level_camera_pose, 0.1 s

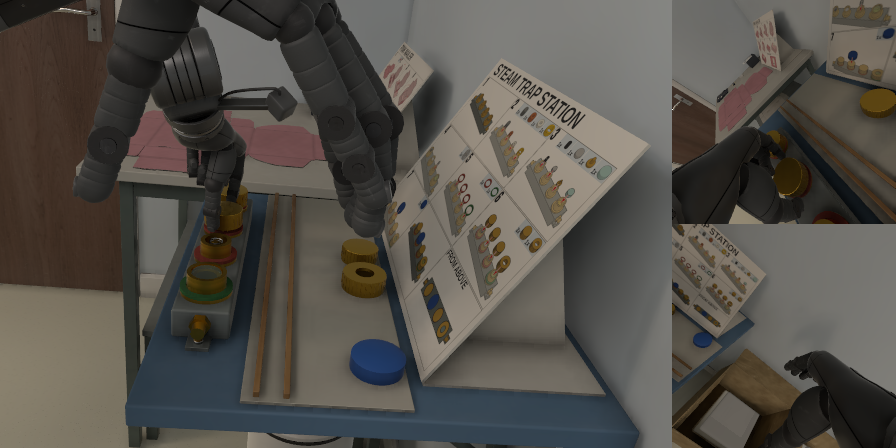R -37 104 262, 0 100 0, 99 0 12, 96, tips 15 -12 123, 21 106 124, 4 106 125, -13 107 122, -28 104 102. L -111 322 725, 0 100 0, -15 0 -99, 36, tips 15 -11 125, 15 -82 126, 7 -43 74, -10 -40 66, -21 -39 59. Base. Camera 386, 5 41 91, 99 -11 0
R491526315500600500599500512096t500500500i500500500m500500500r500500500l500500500 L472580431500600500485500401036t500500500i500500500m500500500r500500500l500500500 B500500500

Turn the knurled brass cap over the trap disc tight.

L472580431500600500484500401035i500501500l499500500
